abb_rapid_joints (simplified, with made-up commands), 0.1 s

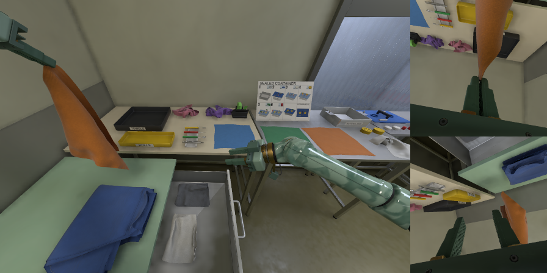R joints 35 58 -39 117 99 -47 -15, 482 -159 1046, 44 77 -47, -87 50 -1, 44. L joints 91 44 -29 89 109 -127 58, 582 332 1363, 72 -18 -67, 25 97 1, 2. Torso joints 378. Base. Head -8 38. Camera 138 -12 1427, 78 -11 -62, -14 -99 0
T_ROB_R: MoveAbsJ [35.5,57.9,-38.6,116.8,99.2,-46.5,-14.5], v10, fine, tool0;
T_ROB_R: g_MoveTo 43.9;
T_ROB_L: MoveAbsJ [90.5,43.6,-29.3,88.7,108.5,-127.0,57.8], v10, fine, tool0;
T_ROB_L: g_MoveTo 2.0;
Set_torso [377.5];
Set_base [0.0,0.0,0.0];
Set_head [-8.0,38.0];

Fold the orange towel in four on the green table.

T_ROB_R: MoveAbsJ [35.5,57.9,-38.6,117.0,99.1,-46.5,-14.4], v40, fine, tool0;
T_ROB_L: MoveAbsJ [90.5,43.7,-29.3,88.8,108.7,-127.0,57.8], v50, fine, tool0;
T_ROB_L: g_MoveTo 3.5;
Set_base [-0.5,-0.5,1.1];
